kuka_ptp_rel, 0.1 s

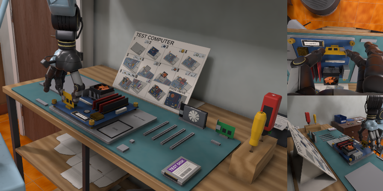R joints -4 18 41 126 -17 40 -47, 443 322 94, 0 3 -100, -22 97 3, 60, tips 0 -43 175, 30 97 176, 0 40 178, -30 94 176. Torso joints 464. Base. Camera 79 -598 514, 57 72 -39, 80 -59 8

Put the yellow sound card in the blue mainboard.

GRIP(45.2)
